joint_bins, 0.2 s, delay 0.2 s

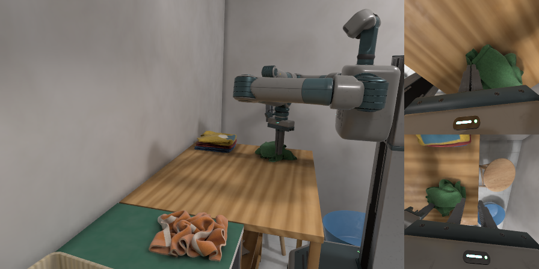R joints 82 60 -71 130 -82 103 -101, 443 -303 931, -7 0 -100, -17 -99 1, 40. L joints 91 0 -104 118 -96 78 -7, 372 -96 807, 0 0 -100, 81 -59 0, 2. Torso joints 629. Base. Camera 318 1413 1254, 28 -93 -24, -96 -29 1

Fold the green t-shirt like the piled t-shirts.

128 127 129 126 131 126 140 79 136 132 137 133 139 132 129 0 128 128 128 128
